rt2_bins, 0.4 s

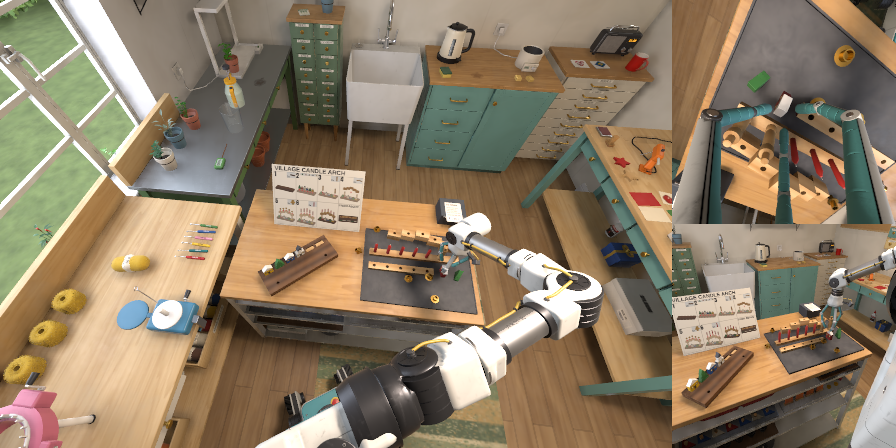R 341 -668 87, 0 0 -100, 48 88 0, 41, tips 0 -28 199, 23 13 199, -23 13 199. Base. Camera 51 -29 1175, 51 -23 -83, -40 -91 0

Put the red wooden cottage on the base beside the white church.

0 128 128 121 128 128 128 195 128 128 128 128 128 128 128 128 128 128 128 128
